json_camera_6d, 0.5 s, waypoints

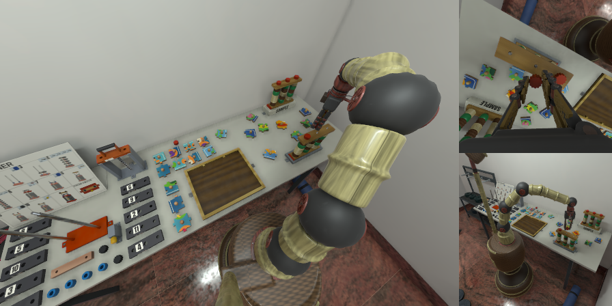R 460 -153 799, 0 56 83, -56 69 -46, 30. Base. Head -9 56. Camera 823, 0 -56 -83
{"arm": {"position": [0.460, -0.153, 0.799], "rotation": [0.829, 0.464, -0.313, -0.560, 0.690, -0.458], "gripper": 0.030}, "base": [0.000, 0.000, 0.000], "head": [-0.159, 0.977]}

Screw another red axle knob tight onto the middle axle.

{"arm": {"position": [0.475, -0.140, 0.799], "rotation": [0.828, 0.465, -0.314, -0.561, 0.690, -0.458], "gripper": 0.022}, "base": [0.000, 0.000, 0.000], "head": [-0.159, 0.977]}
